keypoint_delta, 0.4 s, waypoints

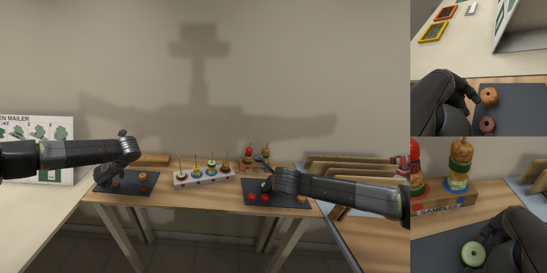R 257 525 436, -23 94 25, 75 0 67, 23, tips 16 19 125, 15 71 126, 6 44 74, -10 40 66, -22 39 59. L -384 490 447, -13 94 31, 93 0 37, 30, tips 15 -16 124, 15 -78 125, 6 -44 74, -10 -40 66, -22 -39 60. Base. Camera 548, 0 54 84, 100 0 0

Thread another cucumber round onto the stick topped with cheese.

R500495500511501512487501490t500507499i501491498m500500498r500500498l501500499 L500500500504500502496500499t500500500m499500499r500500500l500500500 B500500500
